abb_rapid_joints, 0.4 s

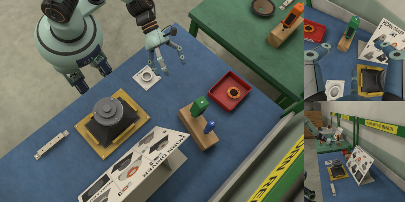R joints -29 4 133 -108 41 -133, 481 104 1089, 82 -22 -53, -26 -97 -1, 109, tips 0 -63 147, 55 31 147, -54 31 146. Torso joints 273. Base. Camera 769 -290 1909, -27 29 -92, 71 70 1
MoveAbsJ [-29.1,3.6,133.3,-108.4,40.8,-132.8], vmax, fine, tool0;
g_MoveTo 109.1;
Set_thumb [0.0,-62.6,146.8];
Set_index [54.5,31.4,146.8];
Set_middle [-53.9,31.1,146.4];
Set_torso [273.3];
Set_base [0.0,0.0,0.0];

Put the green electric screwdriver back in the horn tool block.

Stop;
